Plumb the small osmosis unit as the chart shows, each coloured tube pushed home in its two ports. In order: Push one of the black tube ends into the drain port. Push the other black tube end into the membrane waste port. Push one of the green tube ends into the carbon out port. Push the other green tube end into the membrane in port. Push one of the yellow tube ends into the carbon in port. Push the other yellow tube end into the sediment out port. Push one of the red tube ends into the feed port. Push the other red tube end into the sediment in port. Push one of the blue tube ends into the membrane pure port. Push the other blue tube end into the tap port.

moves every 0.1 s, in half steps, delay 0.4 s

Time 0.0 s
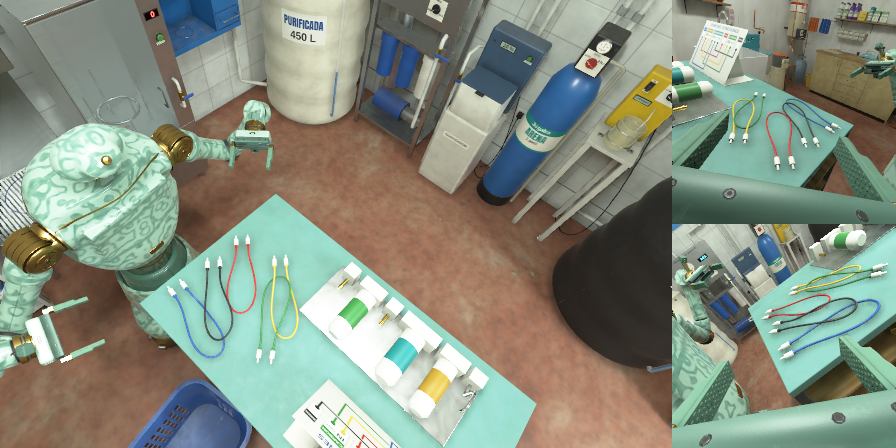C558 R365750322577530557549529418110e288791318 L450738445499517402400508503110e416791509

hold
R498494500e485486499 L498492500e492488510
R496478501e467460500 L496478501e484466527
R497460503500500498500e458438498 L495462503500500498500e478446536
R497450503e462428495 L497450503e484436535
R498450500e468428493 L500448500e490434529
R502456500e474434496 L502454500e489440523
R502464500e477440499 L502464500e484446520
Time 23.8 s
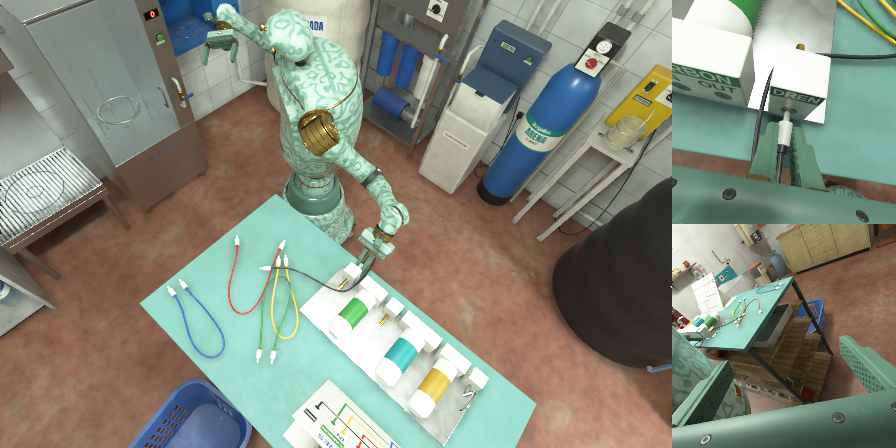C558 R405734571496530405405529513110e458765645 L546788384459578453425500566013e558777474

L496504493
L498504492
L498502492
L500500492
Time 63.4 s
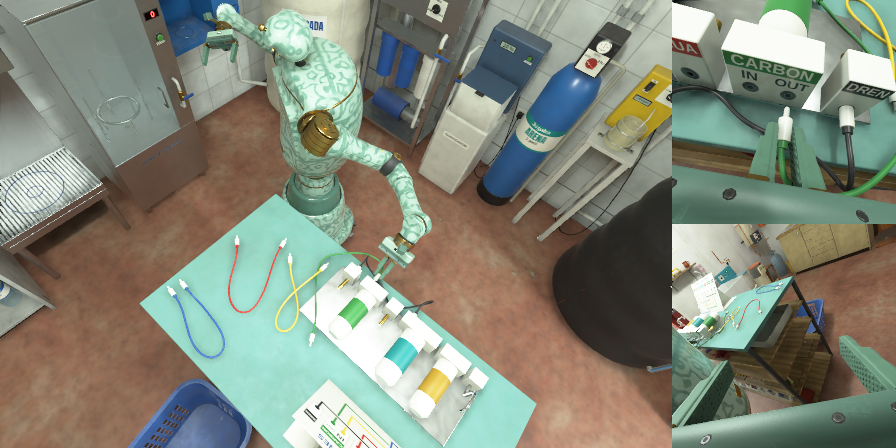C558 R405734571496530405405529513110e458765645 L562788377452569446425499567014e573758476

hold
hold
hold
hold
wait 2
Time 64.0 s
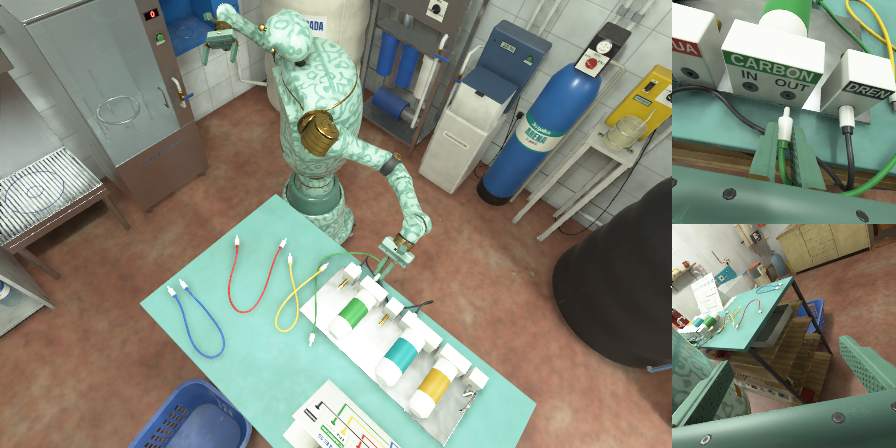C558 R405734571496530405405529513110e458765645 L562788377452569446425499567014e573758476

hold
L500498498
L499498494500502500500
L498496492500506498500
L498496490500506498500
L498498490
L494500491500502500500
L492500492
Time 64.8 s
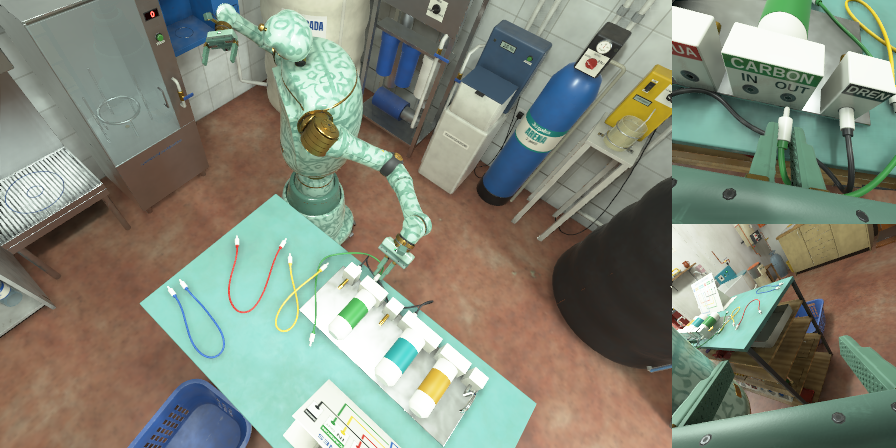C558 R405734571496530405405529513110e458765645 L561788376451569447426499567014e573758476

L494498491
L494498491
L494500491
L491500490
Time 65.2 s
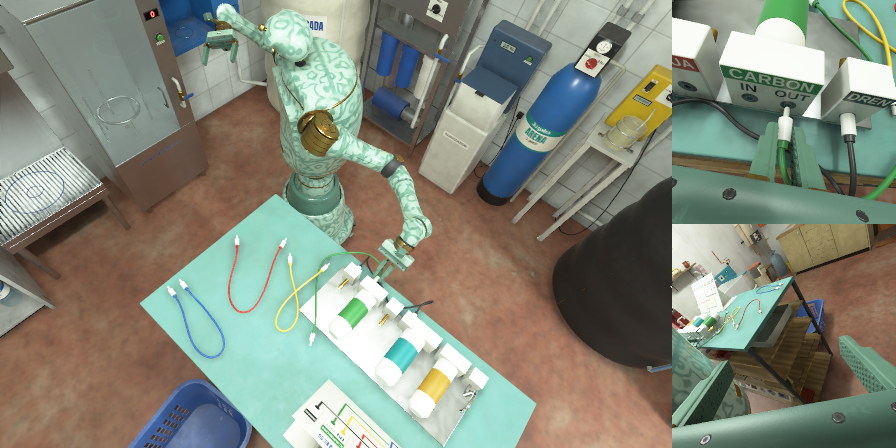C558 R405734571496530405405529513110e458765645 L560788374450570448428500569014e574757473

L491500488
L488500486
L488500486
L486500485
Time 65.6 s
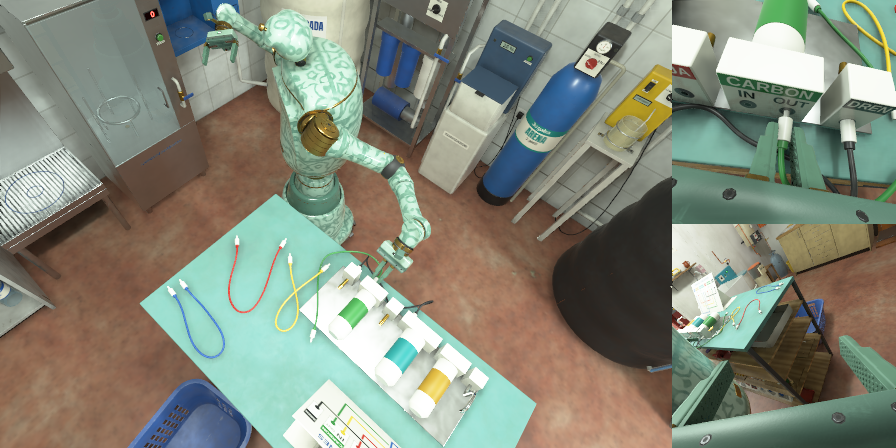C558 R405734571496530405405529513110e458765645 L559787373450570449428500569014e574757472

L486500483
L483500481
L486500483
L500500498498500500500
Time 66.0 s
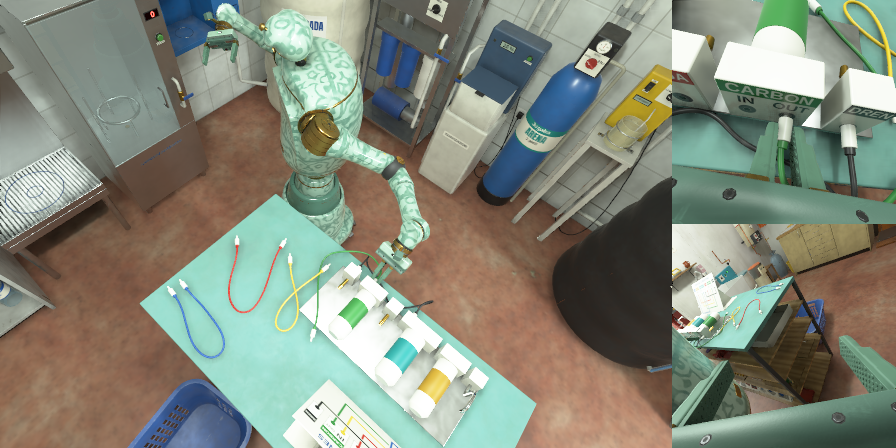C558 R405734571496530405405529513110e458765645 L558787372451570449428500569014e574757470

hold
hold
hold
hold
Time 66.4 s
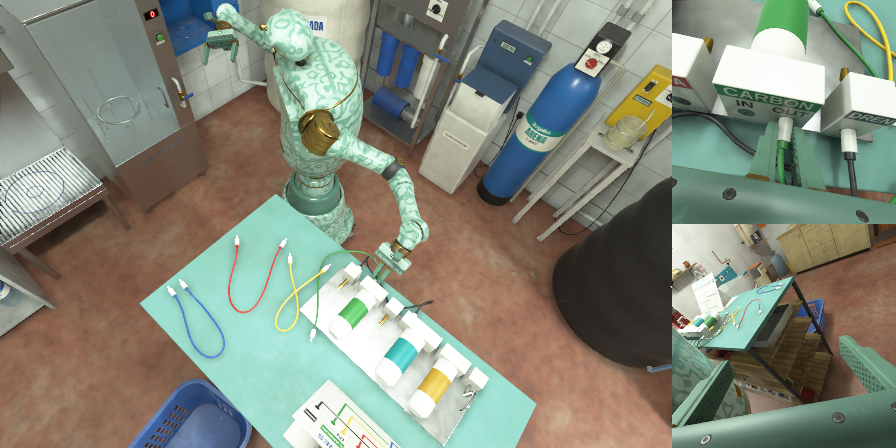C558 R405734572496530405405529513110e458765645 L558787371451571449428500569014e574757469

hold
L498500500498502500500
L500500502
L501500504
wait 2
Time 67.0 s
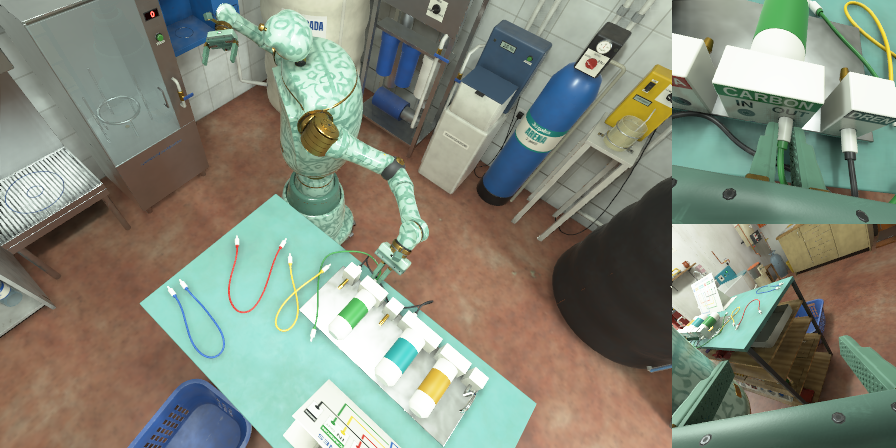C558 R405734571496530405405529513110e458765645 L558787371451571449428500569014e574757470

L500498500500500500500
hold
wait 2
L500500502500500500519
hold
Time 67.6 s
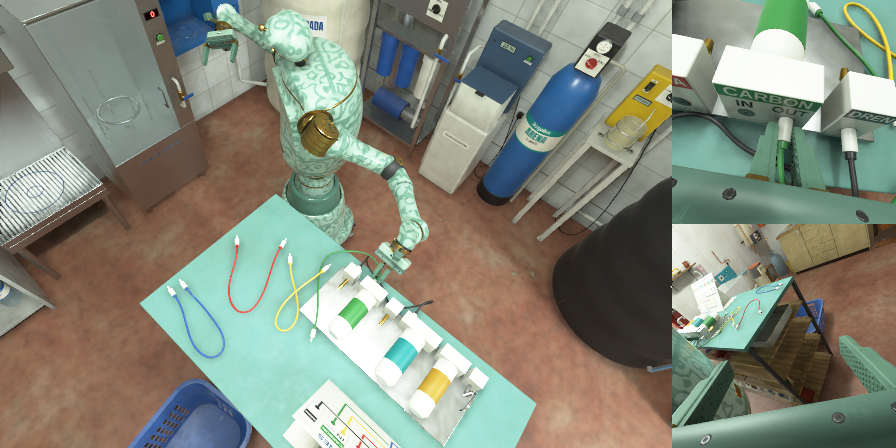C558 R405734571496530405405529513110e458765645 L558787371451570448428501569014e574757471

hold
hold
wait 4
L502492501
L506476507500500502500
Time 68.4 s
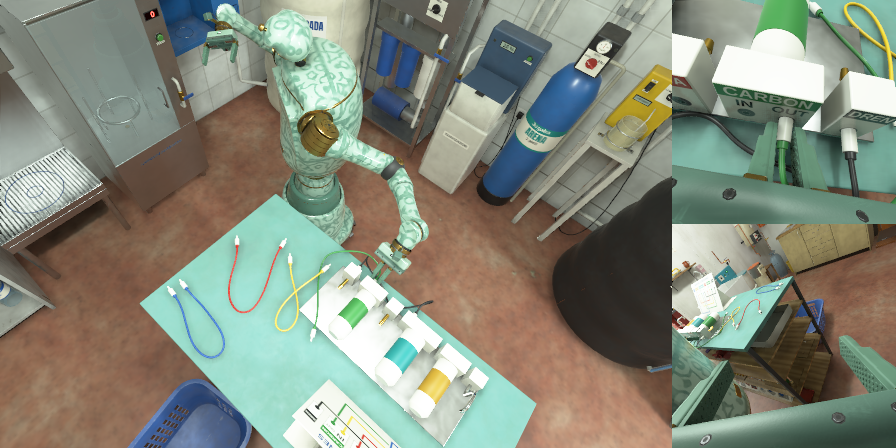C558 R405734571496530405405529513110e458765645 L558787371451570448428501569030e574757471

L511458512
L514438515e510480506
L512430516500502500500e507486502
L509442512e506488499
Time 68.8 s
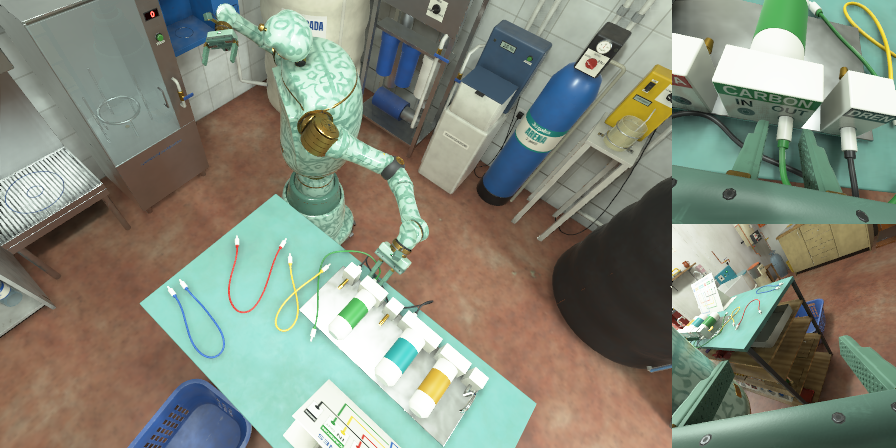C558 R405734571496530405405529513110e458765645 L558787372451570448428501569033e574757471

L506460507e504492499
L503480503e501498498
hold
hold
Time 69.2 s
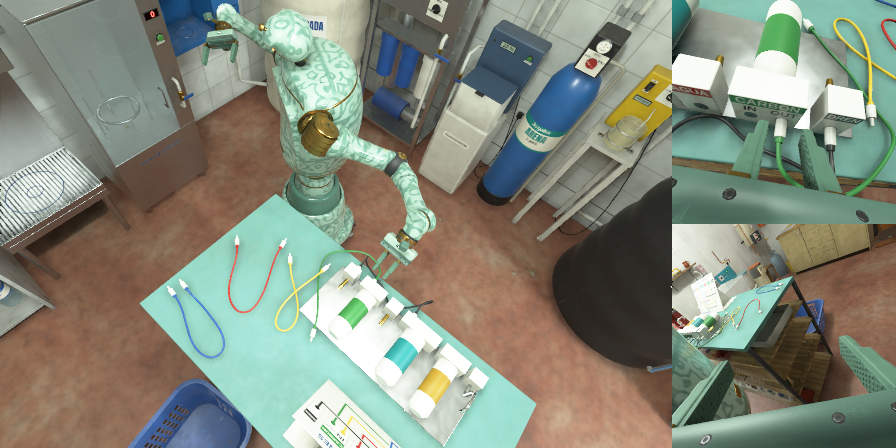C558 R405734571496530405405529513110e458765645 L560775375450570448428500569033e576753472

hold
R500498500 L502498500
R500490500e502488501 L502492500e508478506
R502478500e505474505 L500482500e515456511
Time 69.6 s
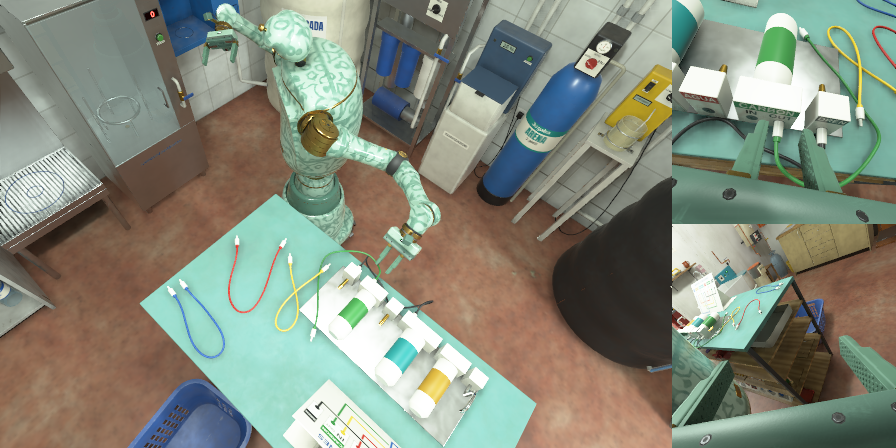C558 R405734571496530405405529513110e458765645 L561769376450570449428500569033e577752472

R504468501e506462507 L500470502e519442512
R502460501e504456507 L502460501e521438509
R500452500e500450508 L502452500e520432507
R500450500e498448507 L500450500e520434506
R500454500e501452506 L500456500e515444505
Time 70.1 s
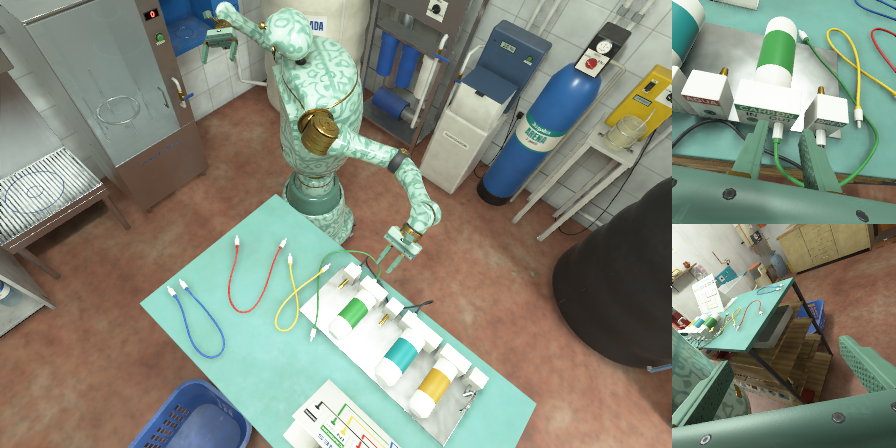C558 R405732571496530405405529513110e458762645 L561767376450570449428500569033e578747473

R500458500e503454505 L500460500e513450503
R500460500e503456503 L500458500e511456504
R500460500e503456503 L500458500e509460502
R500462500e505456503 L500460500e508464500
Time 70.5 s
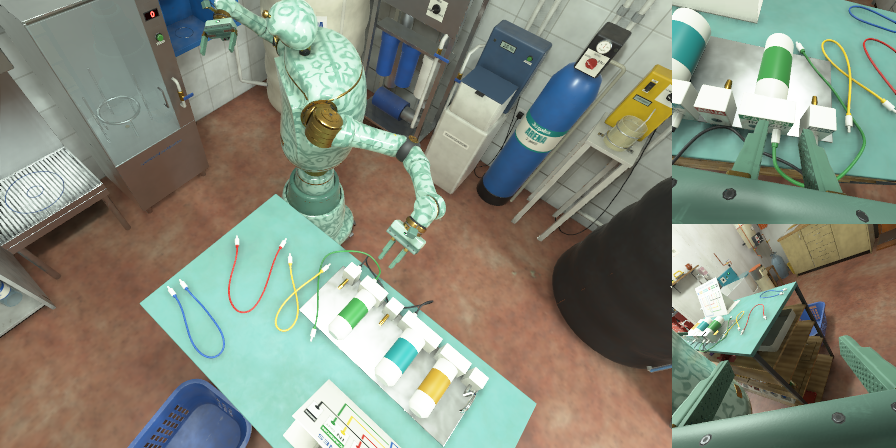C558 R405722571496530405405529513110e458751647 L562757376450570449428500569033e583733474

R500460500e505454503 L500460500e506466501
R500454500e501450506 L500454500e506464499
R500458500e501452506 L500458500e506464499
R498462500e503456503 L498460500e506466499
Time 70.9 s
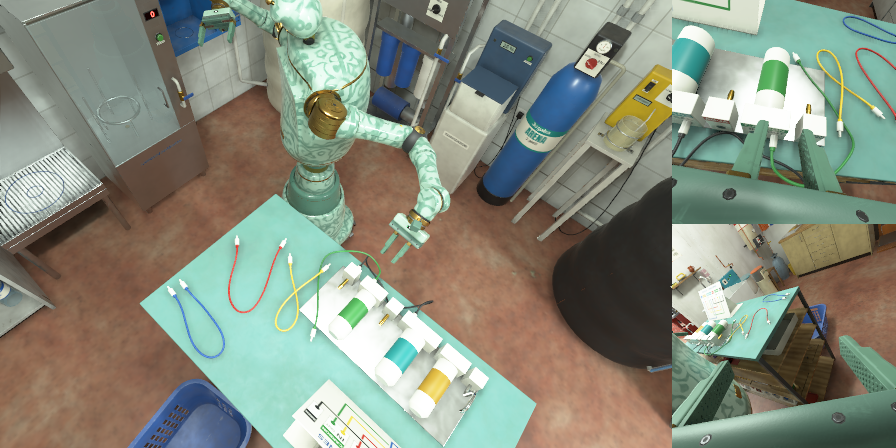C558 R405712571496530405405529513110e458741648 L562748376450570448428500569033e585723475

R498462500e502456501 L498460500e504466499
R500458500e503454503 L500458500e506464499
R500458500e503454503 L502460500e506464499
R500460500e503454503 L500458500e504462499
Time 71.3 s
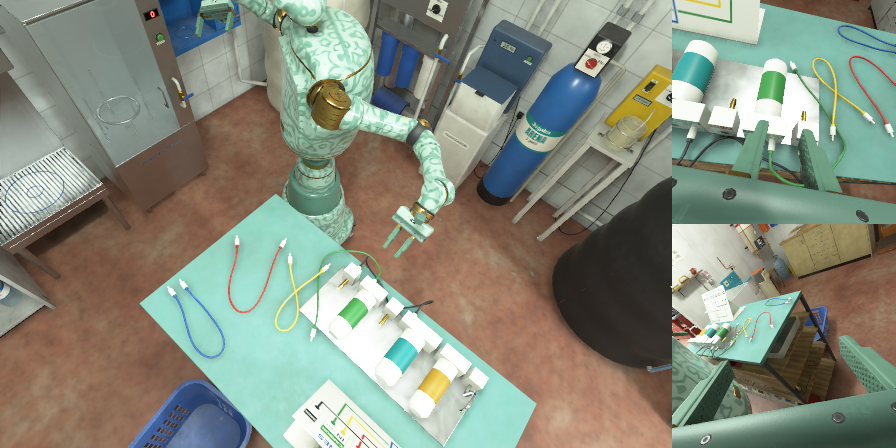C558 R405703571496530405405529513110e459731649 L562739376450570448428500570033e587715475

R500460500e503454503 L498458500e504462499
R498462500e503456503 L500460500e504464499
R498470500e505460503 L500470500e502468500
R500482498e506470501 L500480500e500478500
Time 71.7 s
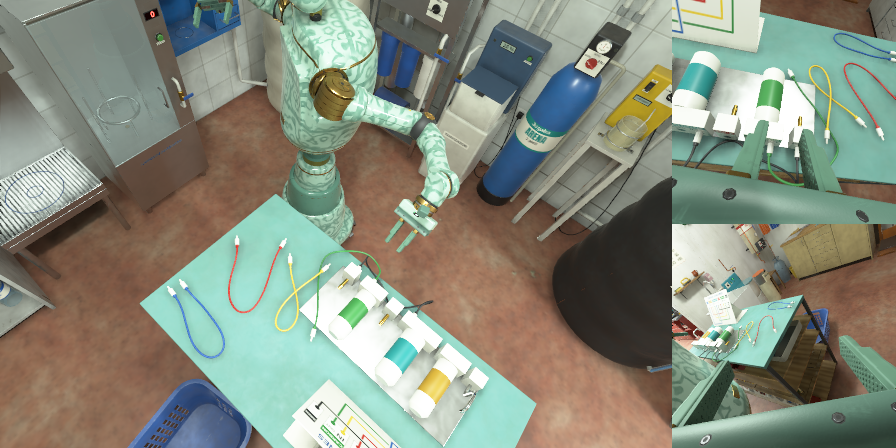C558 R405694571496530405405530513110e460721650 L562730376450570448428500569033e588707474

R500492498
R500498500
hold
hold
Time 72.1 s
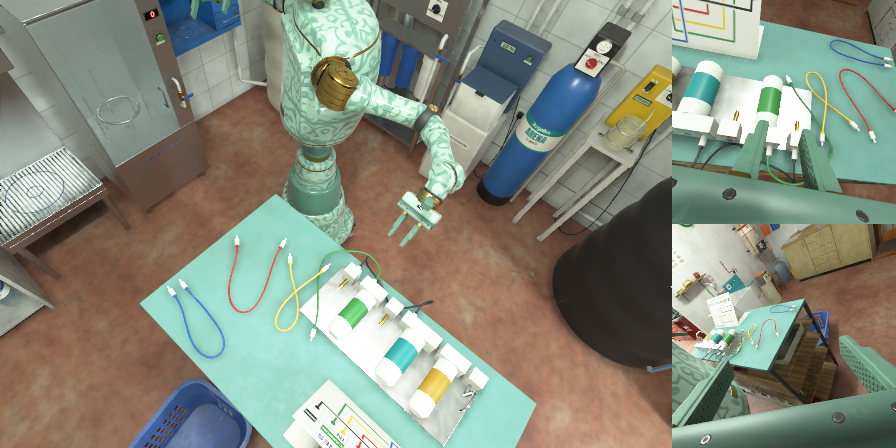C558 R405687571496530405405529513110e460711650 L561722376450570448428500570033e589699474

hold
R500498500
B500505505
B499513513
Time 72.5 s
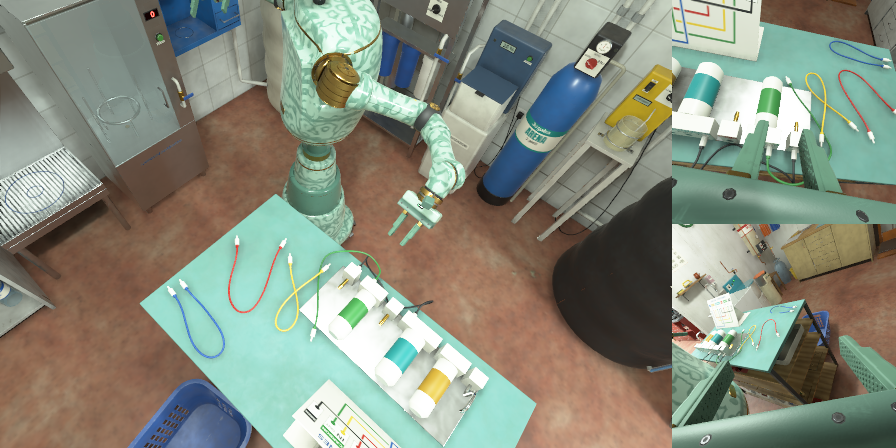C558 R405686571496530405405530513110e461710650 L561721376450570448428500569033e589698474

B499521522
B498529530
B497535536
B497539541
B497542544
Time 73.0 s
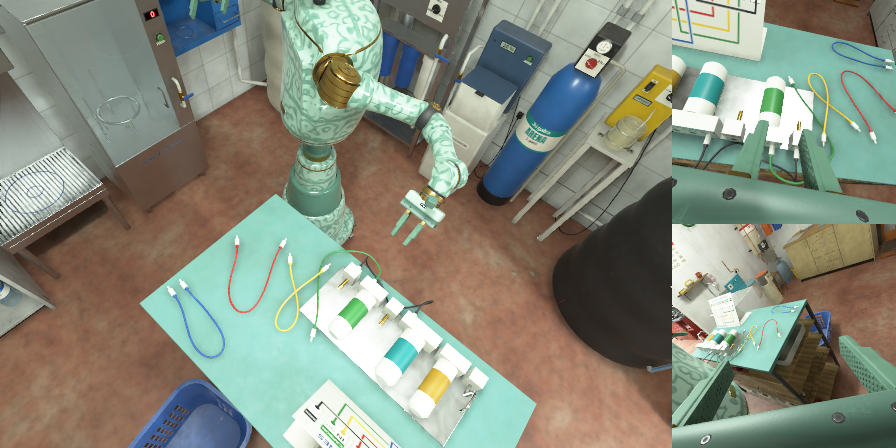C558 R405686568498530405405530512110e460709647 L565720375451570447427500568033e591698474

B497543544
B497541542
B497536538
B497531532
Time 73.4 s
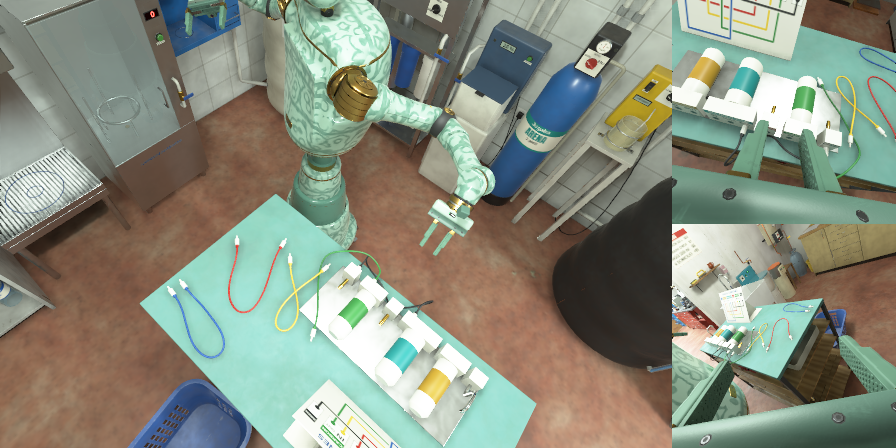C558 R407686542508530405404530501110e453710628 L587721368457570443420500560033e602698469

B498524524
B499515516
hold
hold
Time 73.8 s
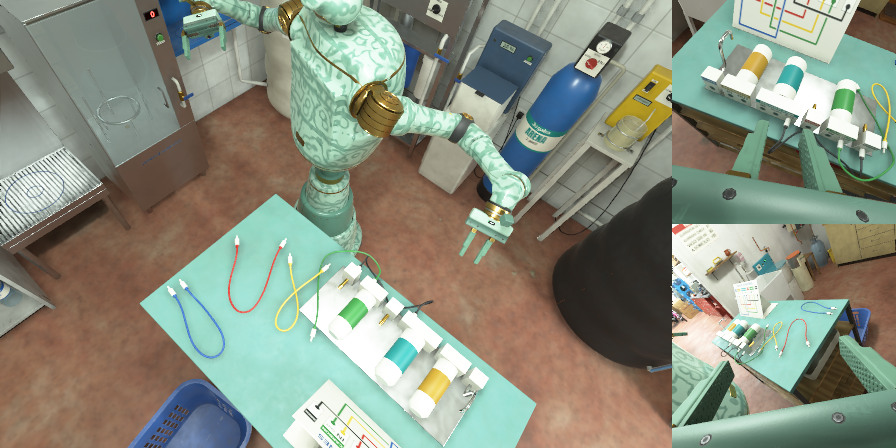C558 R414686513520530407405529489110e448709605 L614721363464570438413500549033e615698466

L497496503
hold
hold
hold
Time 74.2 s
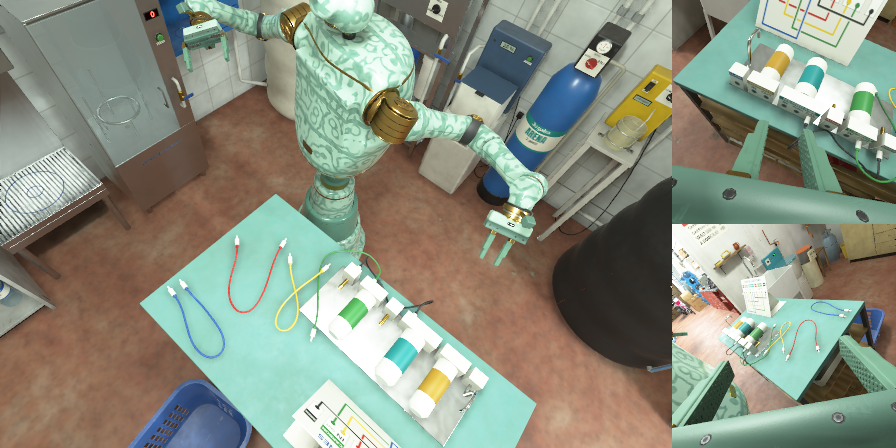C558 R417686502524530408406529485110e447709595 L625721362468570436411500545033e621698465

hold
L499498502
hold
hold
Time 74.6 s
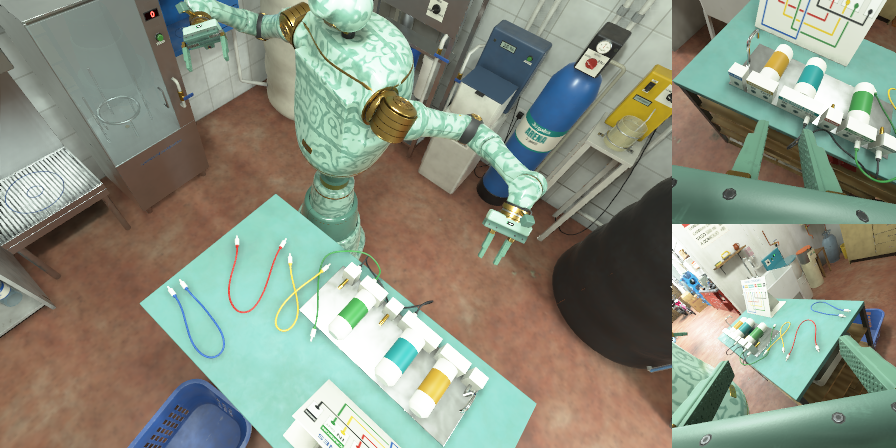C558 R417686503524530408406529485110e447709595 L625721363468570436411500545033e621698465

hold
L497502497498500500500
L487506491495502503500
L476512479491506506500e498512492
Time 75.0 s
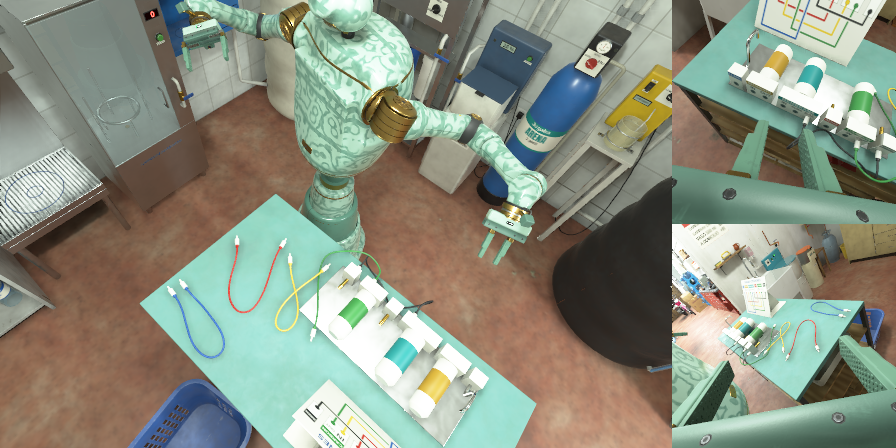C558 R417686503524530408406530485110e447709595 L625721363468570436411500545033e621698465

L463516466486508510500e497516488
L450520456480508511500e494526483
L438522447475508514500e489534480
L426522442472508519500e488540474
